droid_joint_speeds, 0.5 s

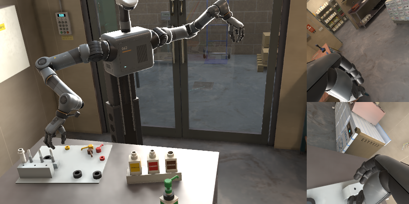R joints -50 71 18 122 29 -77 107, 310 -604 1068, 1 -1 -100, 9 -100 1, 38, tips 16 20 124, 26 74 125, 6 74 125, -13 40 66. L joints -25 81 54 118 74 -91 37, 426 538 1379, 0 0 -100, -90 -44 0, 5, tips 17 -36 124, 24 -57 125, 6 -57 125, -13 -40 67. Torso joints 855. Base. Camera 1709 -929 1906, -75 49 -43, 57 82 -7

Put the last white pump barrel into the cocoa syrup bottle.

[-0.01, -0.50, 0.34, -0.34, -0.05, 0.03, -0.41, 0.60, 0.000, 0.000, 0.000, 0.000, 0.000, 0.000, 0.000, 0.000, 0.000, 0.000, 0.000, 0.000, 0.00, 0.00, 0.00, 0.00, 0.00, 0.00, 0.00, 0.95, 0.000, 0.000, 0.000, 0.000, 0.000, 0.000, 0.000, 0.000, 0.000, 0.000, 0.000, 0.000, 0.000, 0.000, 0.000, 0.000]
